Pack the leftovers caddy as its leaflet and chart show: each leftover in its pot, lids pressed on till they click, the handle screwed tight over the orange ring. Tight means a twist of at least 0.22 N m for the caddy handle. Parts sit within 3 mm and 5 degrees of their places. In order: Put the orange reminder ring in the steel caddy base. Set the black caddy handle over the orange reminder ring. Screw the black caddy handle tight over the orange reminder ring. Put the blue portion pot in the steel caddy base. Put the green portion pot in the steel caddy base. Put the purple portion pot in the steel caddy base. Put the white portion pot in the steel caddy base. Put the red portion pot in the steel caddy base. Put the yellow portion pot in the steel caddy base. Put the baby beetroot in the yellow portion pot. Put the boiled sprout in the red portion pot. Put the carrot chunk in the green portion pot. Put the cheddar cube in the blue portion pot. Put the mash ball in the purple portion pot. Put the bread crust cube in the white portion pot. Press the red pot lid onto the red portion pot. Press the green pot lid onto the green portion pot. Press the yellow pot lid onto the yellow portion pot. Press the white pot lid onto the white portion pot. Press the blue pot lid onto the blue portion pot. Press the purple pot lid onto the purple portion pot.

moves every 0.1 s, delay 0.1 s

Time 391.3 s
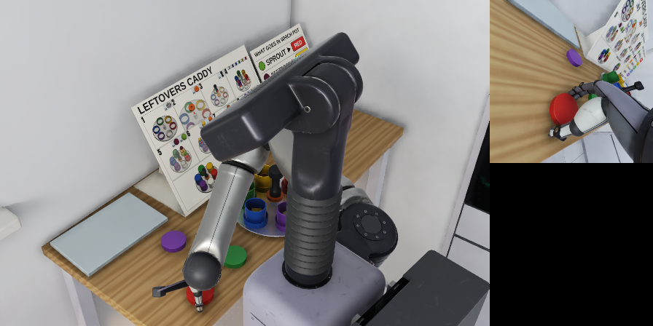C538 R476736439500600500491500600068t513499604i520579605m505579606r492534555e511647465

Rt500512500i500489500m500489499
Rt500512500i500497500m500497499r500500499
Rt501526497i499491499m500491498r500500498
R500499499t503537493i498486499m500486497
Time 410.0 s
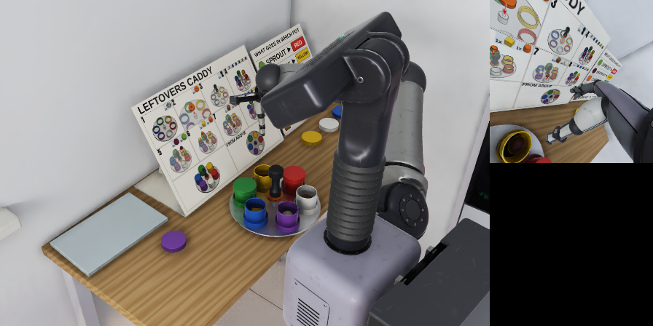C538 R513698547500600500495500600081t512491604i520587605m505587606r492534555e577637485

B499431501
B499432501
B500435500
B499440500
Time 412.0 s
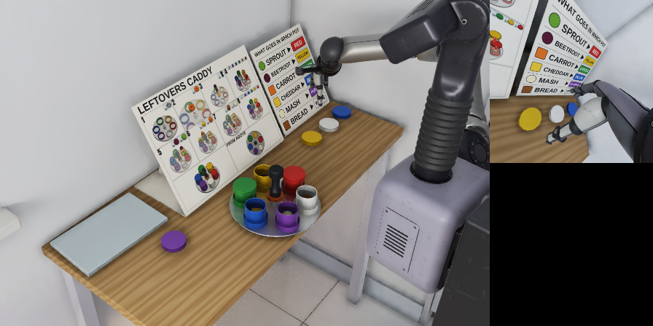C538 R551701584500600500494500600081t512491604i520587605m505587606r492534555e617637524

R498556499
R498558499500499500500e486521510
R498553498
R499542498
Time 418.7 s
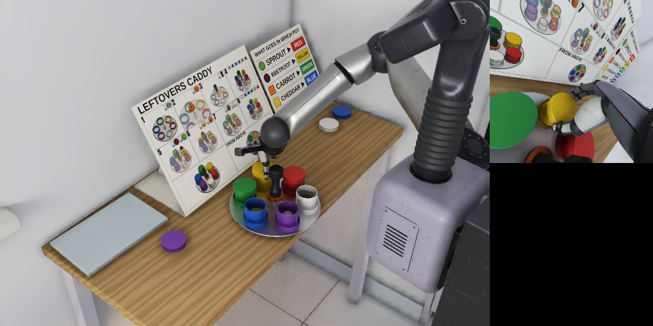C538 R513723529500600500493500600051t512507605i520571605m505570605r491536547e576637520

hold
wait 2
R500502499
R500505499
R500507499
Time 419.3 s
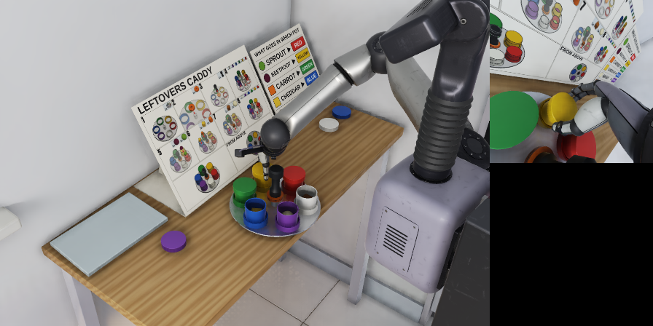C538 R513724529500600500493500600051t512507605i520571605m505570605r491536547e576638520

R500507499t504535491
R500508499
R500509499
hold
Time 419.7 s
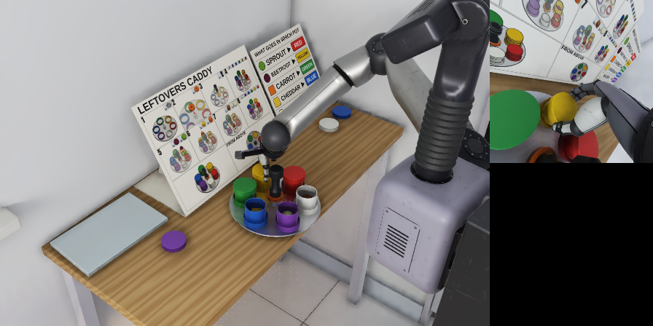C538 R513725529499600501493499600051t512507604i520571605m505570605r491536547e575638520

hold
R500505499t503527496i498486499m500488498
R500502499t501509500i499495500m500496500
R500500499t500499500i500501500m500501500
R500499499t500498500i500502500m500502500
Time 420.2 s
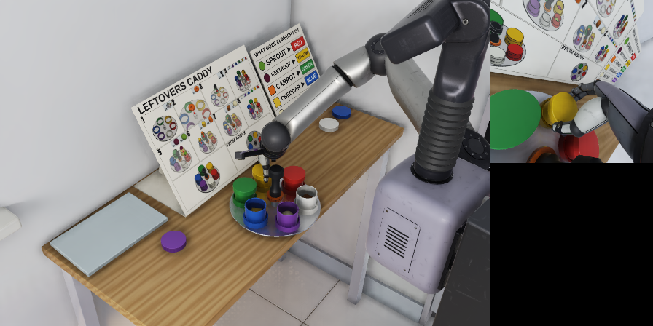C538 R513725529500600501493499600053t512506604i520572605m505571605r491536547e575638520

R500498499t500497500i500503500m500503500
R500497499t500497500i500504500m500504500
R500490499t500489499i500511500m500511500r500499504
R502482502t500487499i500510500m500514500
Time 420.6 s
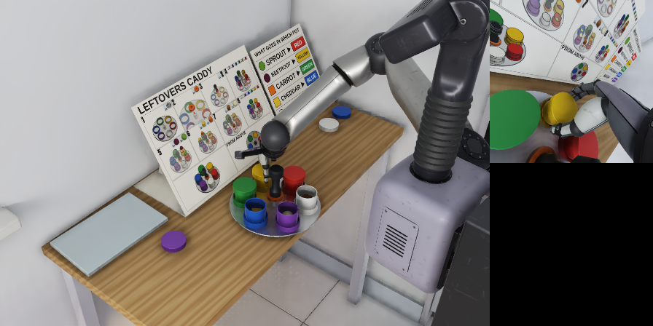C538 R513725529500600500493500600059t512503604i520575605m505574605r491536547e575638520

R510474513t500490499m500510500r500500505e521490504
R520473527t500496500i500503500r501499505e534490508
R530479541e543494511
R536488549r500499503e546499511
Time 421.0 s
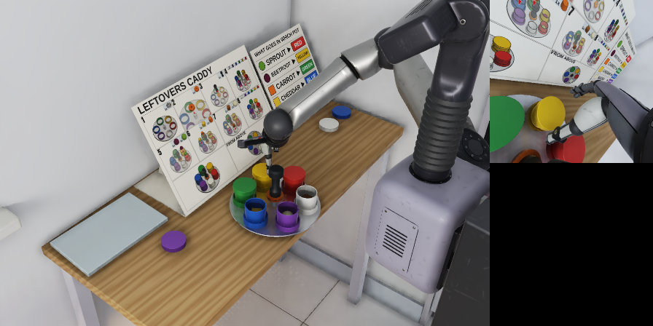C538 R516717533500600500493500600081t512491603i520586605m505586605r491535552e582634521

R539495552t500501500e546504511
R539498552500499500500e544508510
R539499552e541508507
R539499553e538510505
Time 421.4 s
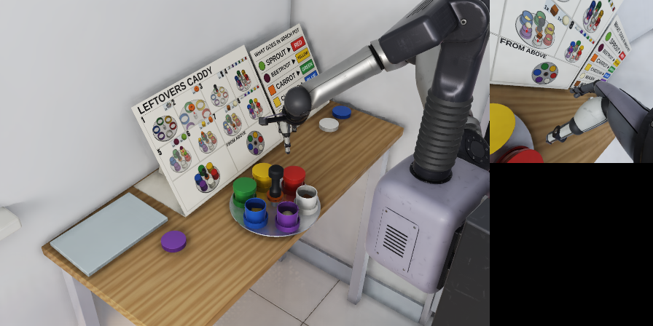C538 R529715551500600500493500600081t512492604i520587605m505586605r491534555e598635525

R539499553e535512504
R539499553501499499500e532513503
R539499553e528513502
R539499553e523513501
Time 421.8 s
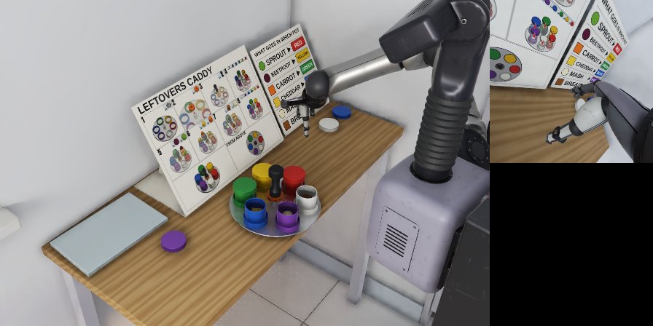C538 R542714570500600500492500600081t512492604i520587605m505586605r491534555e611639526

R539500553500499500500e520514501
R538503552
R536513549
R532524543
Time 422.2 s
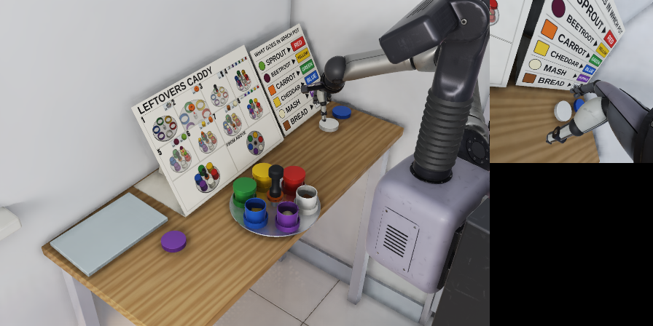C538 R556715589500600499491501600081t512492604i520587605m505586605r491534555e618644527

R522534529
R511536515
R503529504
R500518499
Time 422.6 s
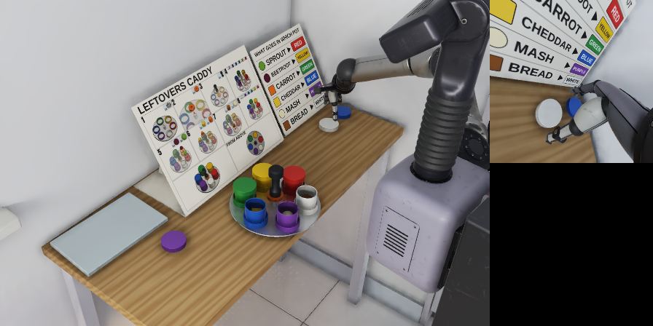C538 R565727601500600499490501600081t512492604i520587605m505586605r491534555e615650529

hold
hold
hold
hold
